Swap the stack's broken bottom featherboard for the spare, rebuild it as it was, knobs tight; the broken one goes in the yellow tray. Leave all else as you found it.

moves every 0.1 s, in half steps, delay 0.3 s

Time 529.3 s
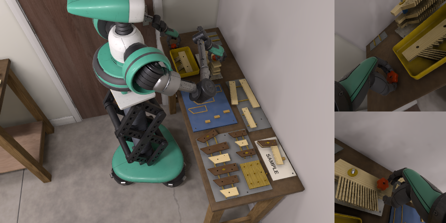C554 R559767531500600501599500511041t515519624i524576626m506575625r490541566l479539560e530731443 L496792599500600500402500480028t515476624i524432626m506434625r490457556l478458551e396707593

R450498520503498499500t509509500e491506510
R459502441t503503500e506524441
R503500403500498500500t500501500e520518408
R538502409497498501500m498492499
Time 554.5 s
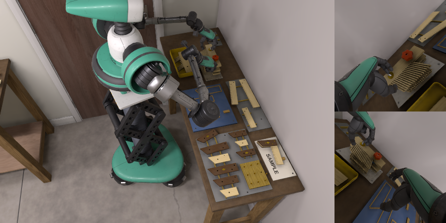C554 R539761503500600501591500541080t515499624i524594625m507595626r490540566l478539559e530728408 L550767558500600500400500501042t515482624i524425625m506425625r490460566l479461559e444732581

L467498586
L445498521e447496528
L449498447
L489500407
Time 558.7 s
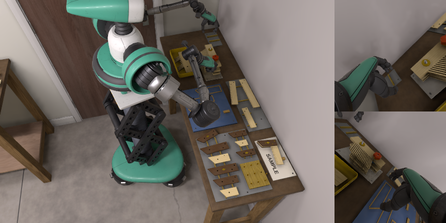C554 R540761503500600501591500541080t515499624i524594625m507595626r490540566l478539559e530728408 L553760593500600500400500499051t515486624i524420625m506420625r490460566l479461559e446724586

hold
L480500496500496500500
L461498492500492500500
L443498489500490500500
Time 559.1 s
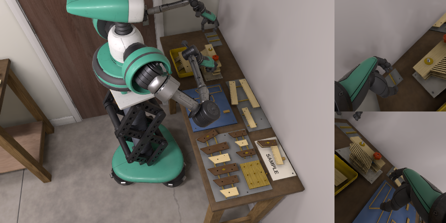C554 R540761503500600501591500541080t515499624i524594625m507595626r490540566l478539559e530728408 L553759594500600500400500499051t515486624i524420625m506420625r490460566l479461559e446723586

L431496485500490500500
L427498486500488500500
L427498486500488500500
L428498484499488502500
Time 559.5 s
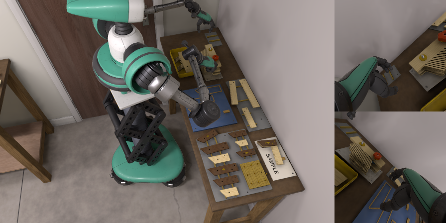C554 R540761503500600501591500541080t515499624i524594625m507595626r490540566l478539559e530728408 L544759592500600500400500493051t515486624i524420625m506420625r490460566l479461559e439724588

L428496484499490502500
L429496486499490502500
L427498486497488501500
L427498486497488501500
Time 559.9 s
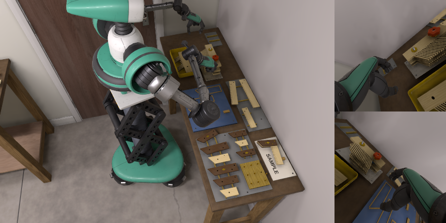C554 R540761503500600501591500541080t515499624i524594625m507595626r490540566l478539559e530728408 L529759589500600501401500484051t515486624i524420625m506420625r490460566l479461559e422722592

L427496486500488500500
L429496486500488500500
L429498486499488502500
L429498486499488502500
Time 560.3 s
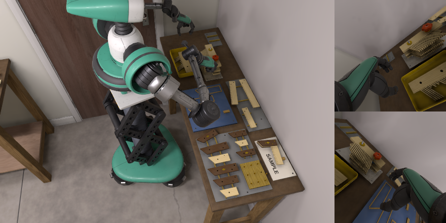C554 R540761503500600501591500541080t515499624i524594625m507595626r490540566l478539559e530728408 L513758586500600500403500476051t515486624i524420625m506420625r490460566l479461559e407714594

L431496485499488502500e470362495
L443498487499492502500
L458498493499494502500
L474498496497496501500
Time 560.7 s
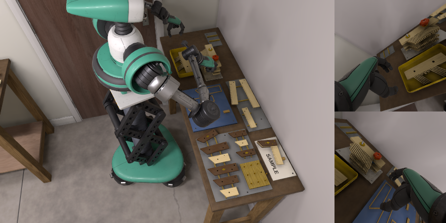C554 R540761503500600501591500541080t515499624i524594625m507595626r490540566l478539559e530728408 L498757583500600501405501468051t515486624i524420625m506420625r490460566l479461559e395692595

L488498498
L496500501500498500500
hold
hold
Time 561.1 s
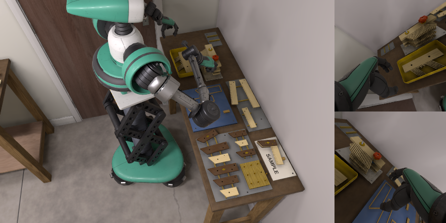C554 R540761503500600501591500541080t515499624i524594625m507595626r490540566l478539559e530728408 L490757581500600500407500464051t515486624i524420625m506420625r490460566l479461559e392674593

hold
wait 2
B495501500
B487503500
B477506500
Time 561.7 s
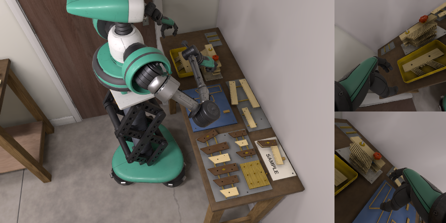C554 R540761503500600501591500541080t515499624i524594625m507595626r490540566l478539559e530728408 L490757581500600500407500463051t515486624i524420625m506420625r490460566l479461559e392673592

L490496497 B467508500
B458510500
B451512500
B446513501
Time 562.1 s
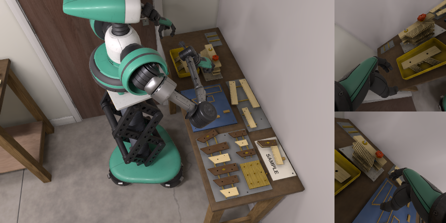C554 R534761502499600501591500541080t515499624i524594625m507595626r490540566l478539559e526728407 L485757580499600500407499463051t515486624i524420625m506420625r490460566l479461559e387673591

B441514501
B437515500
B434516500
B433516500
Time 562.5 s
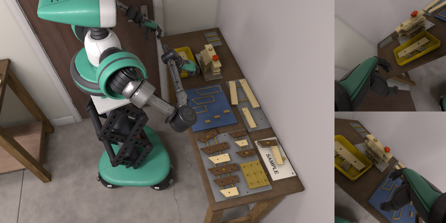C554 R512761497500600501591500541080t515499624i524594625m507595626r490540566l478539559e506728402 L462757575500600500407500463051t515486624i524420625m506420625r490460566l479461559e367673586

B434516500
B436516500
R502500501 B440515501
B444513501
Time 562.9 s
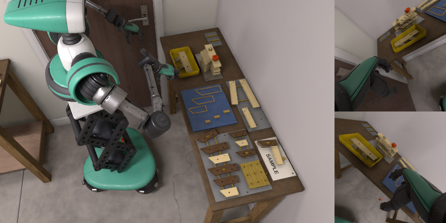C554 R483761490500600501591500541080t515499624i524594625m507595626r490540566l478539559e478728395 L434757568500600500407500463051t515486624i524420625m506420625r490460566l479461559e340673580

B450511500
B457510500
B466509500
B475506500
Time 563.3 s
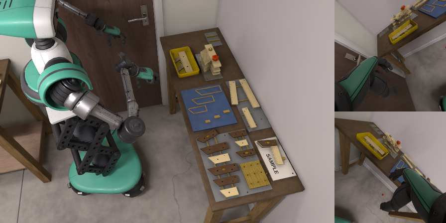C554 R458760484500600501591500541080t515499624i524594625m507595626r490540566l478539559e452728389 L408757562500600500407500463051t515486624i524420625m506420625r490460566l479461559e314673573

B484504500
hold
hold
hold
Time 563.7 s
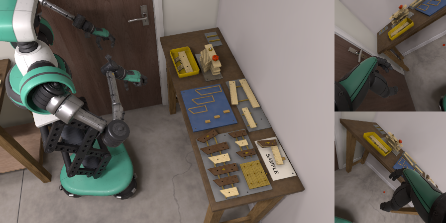C554 R444760480500600501591499541080t515499624i524594625m507595626r490540566l478539559e437728385 L395757558500600500407500463051t515486624i524420625m506420625r490460566l479461559e298673569

hold
B504500499
B510500499
B516499498
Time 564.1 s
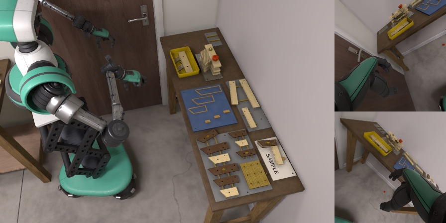C554 R445761481500600501591500541080t515499624i524594625m507595626r490540566l478539559e436728385 L395757559500600500407500463051t515486624i524420625m506420625r490460566l479461559e297673569

B522498498
B527497497
B532497496
B535497496
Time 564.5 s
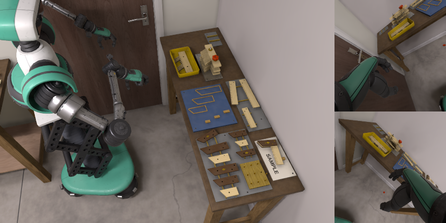C554 R448760482500600501591499541080t515499624i524594625m507595626r490540566l478539559e439728386 L399757560500600500407500463051t515486624i524420625m506420625r490460566l479461559e300673571

B538497496
B541496495
B544496495
B545496495
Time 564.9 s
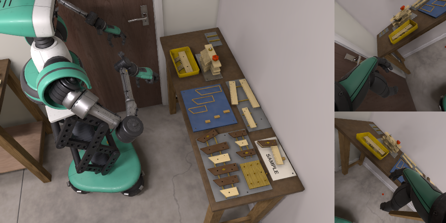C554 R462761486500600501592500540080t515499624i524594625m507595626r490540566l478539559e450728390 L413757565500600500407500464051t515486624i524420625m506420625r490460566l479461559e314673576

B545496495
B545496494
B545496495
B544496495
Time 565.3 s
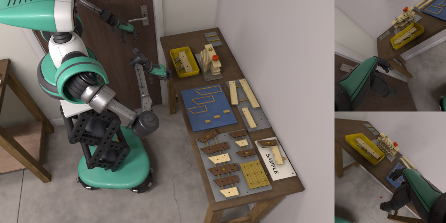C554 R480761491500600501592500538080t515499624i524594625m507595626r490540566l478539559e466728396 L433757571500600500406500466051t515486624i524420625m506420625r490460566l479461559e332673583

B541497495
B538497495
B534497496
B531497497
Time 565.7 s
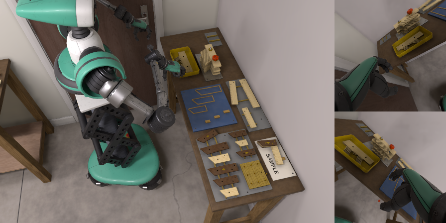C554 R498761497500600501593500537080t515499624i524594625m507595626r490540566l478539559e483728401 L452757577500600500406500467051t515486624i524420625m506420625r490460566l479461559e352673591

B526498497
B521498498
B515499498
B510499499
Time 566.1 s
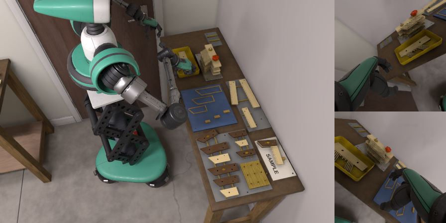C554 R512761500500600501593500536080t515499624i524594625m507595626r490540566l478539559e496728405 L467757581500600500405500468051t515486624i524420625m506420625r490460566l479461559e368673597

hold
hold
hold
L513504491t500504500i500496500m500496500
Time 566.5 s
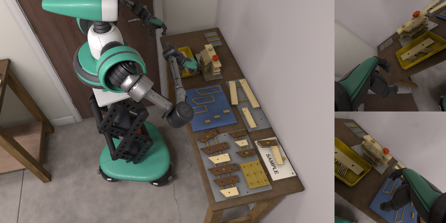C554 R518761502500600501594500535080t515499624i524594625m507595626r490540566l478539559e502728407 L473757583500600500405500469051t515486624i524420625m506420625r490460566l479461559e375673599

L533514481502502501500
L551522472i500496500m500496500
L561526466504504501500
L566526462
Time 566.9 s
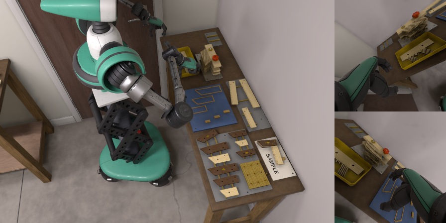C554 R517760501500600501594500535080t515499624i524594625m507595626r490540566l478539559e502728407 L474758581500600500405500469055t515488624i524418625m506418625r490460566l479461559e376676600

L570528457504504499500
L573530453504504499500
L575532452504504499500
L580532451504504499500
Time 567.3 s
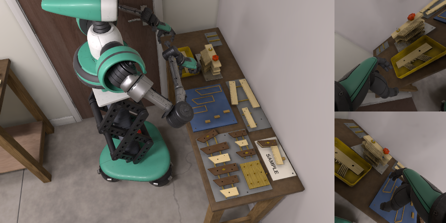C554 R517761502500600501594500535080t515499624i524594625m507595626r490540566l478539559e502728407 L487763574499600502404500471060t515490624i524416625m506416625r490460566l479461559e383709600

L580534451504504499500
L573536453504504499500
L562538461504502499500
L542536473503502499500
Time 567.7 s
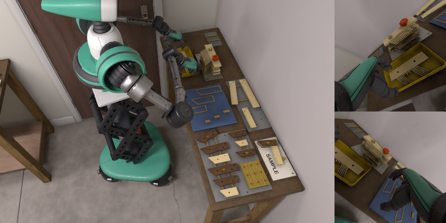C554 R517761502500600501594500535080t515499624i524594625m507595626r490540566l478539559e502728407 L503771565498600505404500474060t515490624i524416625m506416625r490460566l479461559e400731592

L523532486
L508522496
L500510500
L500504500
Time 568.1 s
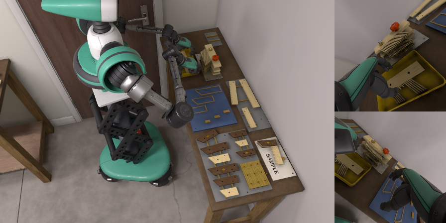C554 R517761502500600501594500535080t515499624i524594625m507595626r490540566l478539559e502728407 L515778558498600508403500475060t515490624i524416625m506416625r490460566l479461559e414739583

L500502500500500500500
hold
hold
hold
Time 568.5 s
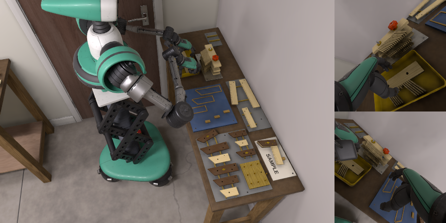C554 R517761502500600501594500535080t515499624i524594625m507595626r490540566l478539559e502728407 L515781557498600508403500475060t515490624i524416625m506416625r490460566l479461559e414740582

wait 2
L502498501
Le505494506
hold
L500500500
hold
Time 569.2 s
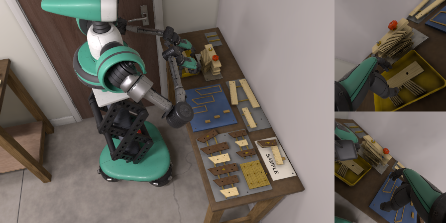C554 R517761502500600501594500535080t515499624i524594625m507595626r490540566l478539559e502728407 L515781557498600508403500475060t515490624i524416625m506416625r490460566l479461559e414740582

L498502499
L494520498
L492536498500498500500
L492538498
L496530501
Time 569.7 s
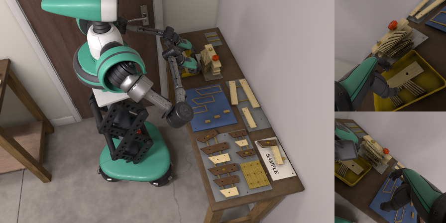C554 R517761502500600501594500535080t515499624i524594625m507595626r490540566l478539559e503728407 L515781557498600508403500475060t515490624i524416625m506416625r490460566l479461559e414739583

L500526500
L500522500
L500514500
L500508500
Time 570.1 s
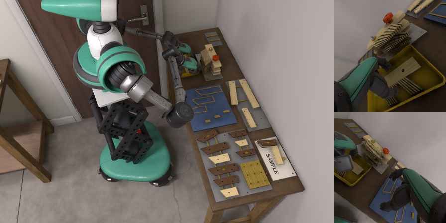C554 R517761502500600501594500535080t515499624i524594625m507595626r490540566l478539559e503728407 L514789557498600508403500475060t515490624i524416625m506416625r490460566l479461559e413741582

hold
hold
L500500500
hold
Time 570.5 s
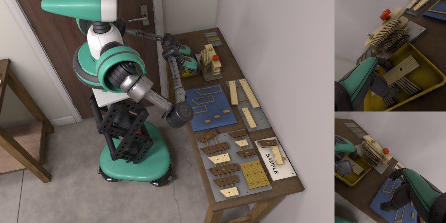C554 R517761502500600501594500535080t515499624i524594625m507595626r490540566l478539559e503728407 L514792557498600508403500475060t515490624i524416625m506416625r490460566l479461559e412742581

hold
Lt500494500i500505500m500505500
hold
Lt500494500i500505500
Lt500496500i500505500m500505500
Lt500501500i500505500m500505500
Lt500501500i500500501m501500500
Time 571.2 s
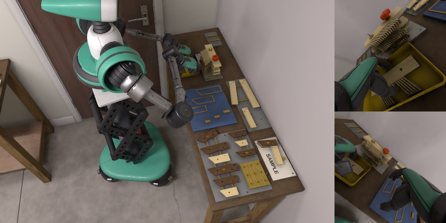C554 R517761502500600501594500535080t515499624i524594625m507595626r490540566l478539559e502728407 L514792557498600508403500475051t515485624i524420625m506420625r490460566l479461559e412742581

Lt501488499i500503500m500503499r500500499l500500499
Lt502476496i499508499m500507498r500500497l500500498
Lt503470493i499512497m499513496l501500497
Lt502473493i499513497r500500497
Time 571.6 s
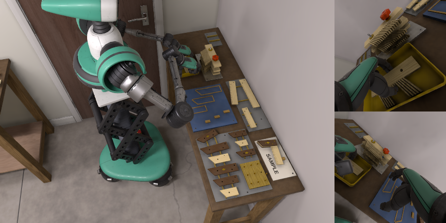C554 R517761502500600501594500535080t515499624i524594625m507595626r490540566l478539559e503728407 L514792557498600508403500475050t515487624i524422626m506422625r490460566l479461559e412742581

Lt502472493i499516497m500516496r500500497l501499497
hold
Lr500500497l500500498
Lt502471493r500500497l500500498
hold
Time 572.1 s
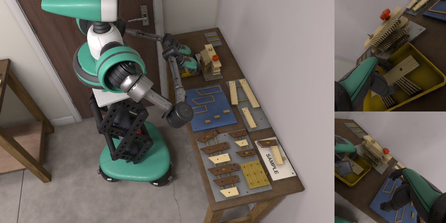C554 R517761502500600501594500535080t515499624i524594625m507595626r490540566l478539559e502728407 L514792557498600508403500475046t515482624i524422625m506422625r490460562l479461556e412742581

L500490500
L500474500r500499498l500499498
L500454500
L500438500
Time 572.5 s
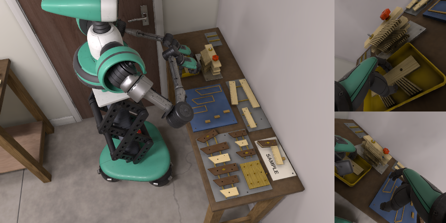C554 R517761502500600501594500535080t515499624i524594625m507595626r490540566l478539559e502728407 L514792557498600508403500475045t515483624i524423625m507422625r490460559l479460553e412742581

L502428501m499515496r499499499l500499499
L503424503
L511432524500504500500
L523448555500508500500r500498499l500499500
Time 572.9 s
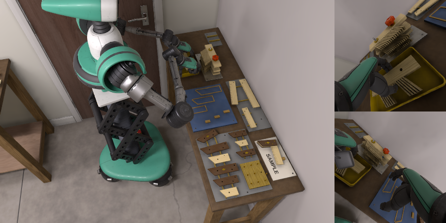C554 R517761502500600501594500535080t515499624i524594625m507595626r490540566l478539559e503728407 L514783557498600508403500475045t515483624i524423625m507422625r491459557l479460551e413740582

L536462580500510500500
L541474592500510500500
L543482597500510500500e514468521
L543486597498510499500
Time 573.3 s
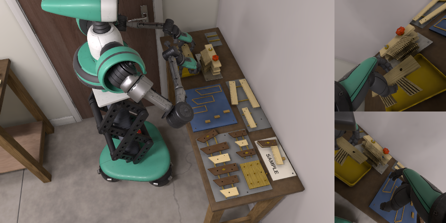C554 R517761501500600501594500535080t515499624i524594625m507595626r490540566l478539559e503728407 L517770563499600508403501477045t515483624i524423625m507422625r490458556l478459551e415736586

L544492595499510497500
L542504595501510498500
L541522592501510498500
L539544585501510498500
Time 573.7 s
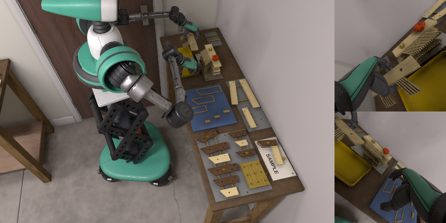C554 R517761502500600501594500535080t515499624i524594625m507595626r490540566l478539559e502728407 L526765583499600507401500485045t515483624i524423625m507422625r490457555l478458551e419729590

L531562568501508498500
L520572544
L511576524501502498500
L504574508
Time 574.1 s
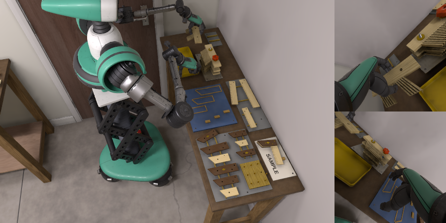C554 R517761502500600501594500535080t515499624i524594625m507595626r490540566l478539559e502728407 L534770602500600507400500492045t515483624i524423625m507422625r490457555l478458551e426726589

L500566500
L499552497
L499534497
L498518499
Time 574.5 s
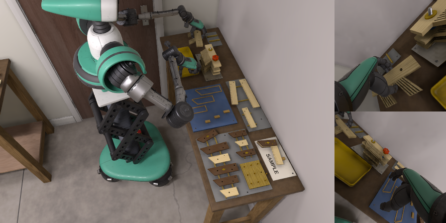C554 R517761502500600501594500535080t515499624i524594625m507595626r490540566l478539559e503728407 L537785609501600506400501495045t515483624i524423625m507422625r490457555l478458551e432729585

L500508500
hold
hold
hold
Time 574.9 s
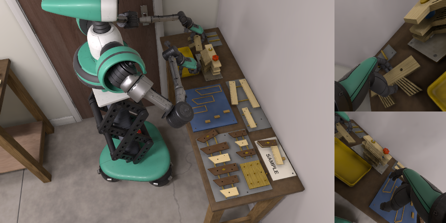C554 R517761502500600501594500535080t515499624i524594625m507595626r490540566l478539559e503728407 L537793609501600507400501495045t515483624i524423625m507422625r490457555l478458551e433730582

Lt501485497i499507499m500508498
Lt501500500i500500501m500501500
Lt500501500i500499500m500499500
Lt500501500i500498500m500498500
Lt500501500i500497500m500498500
Lt500502500i500497500m500497500
